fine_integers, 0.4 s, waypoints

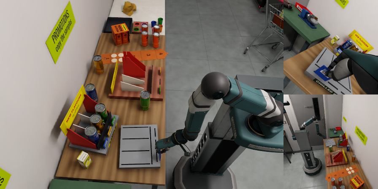R 126 -447 1004, 3 -11 -99, 9 -99 12, 0, tips 15 39 124, 16 54 126, 7 45 65. Base. Camera 601 -494 2110, -62 -7 -78, -11 99 -1
12559,-44657,100401,30223,1320,392,0,1547,3895,12396,1619,5445,12574,654,4466,6542,0,0,0

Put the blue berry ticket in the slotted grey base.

12649,-45623,99580,30222,1319,392,0,1575,4375,12249,1709,4892,12393,653,4461,6485,-2,0,2
